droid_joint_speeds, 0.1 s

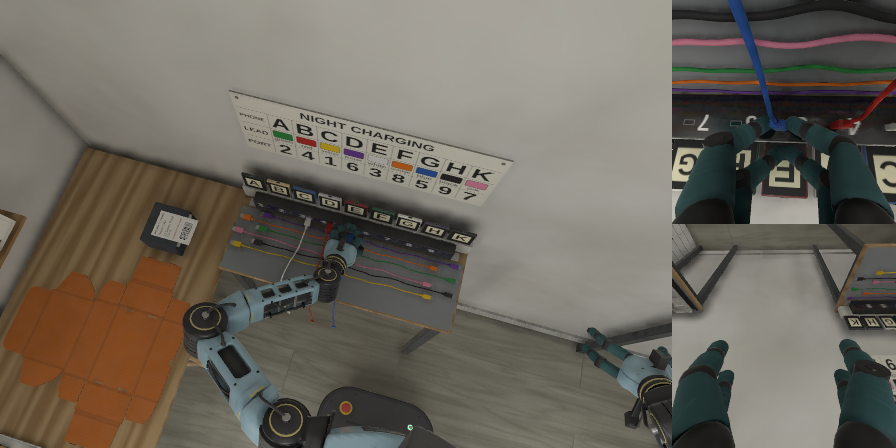R joints 26 76 22 132 -92 109 128, 390 -349 1229, 57 0 -82, 0 100 0, 112, tips 19 -66 131, 19 66 131, -19 66 131, -19 -66 131. L joints 62 61 -93 109 4 -44 -1, 582 244 910, 83 -6 -56, 5 100 -2, 11, tips 19 9 129, 19 -18 132, -19 -4 130, -19 7 130. Torso joints 741. Base. Camera 150 156 2227, 32 9 -94, 27 -96 0

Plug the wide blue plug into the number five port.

[0.00, 0.00, 0.00, 0.00, 0.00, 0.00, 0.00, 0.00, 0.000, 0.000, 0.000, 0.000, 0.000, 0.000, 0.000, 0.000, 0.000, 0.000, 0.000, 0.000, 0.37, -0.17, -0.06, -0.14, 1.07, -0.22, -0.69, 1.00, 0.000, 0.000, 0.000, 0.000, 0.000, 0.000, 0.000, 0.000, 0.000, 0.000, 0.000, 0.000, 0.000, 0.000, 0.000, 0.00]
